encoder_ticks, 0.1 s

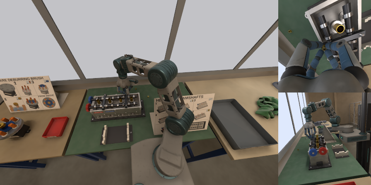R joints 27 -69 27 83 -1 70 -71, 531 215 176, 0 0 -100, -40 92 0, 15, tips 0 -22 157, 17 0 156, 0 13 154, -17 0 156. Torso joints 574. Base. Head -6 49. Camera 18 155 743, 66 -7 -75, -10 -99 0
2358,1263,2361,2987,2041,2842,1238,15,0,-22,157,17,0,156,0,13,154,-17,0,156,574,0,0,2048,1982,2602

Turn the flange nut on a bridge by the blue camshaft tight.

2376,1241,2372,2970,2056,2850,909,0,0,-21,157,16,0,156,0,8,152,-17,0,157,574,0,0,2048,1980,2602
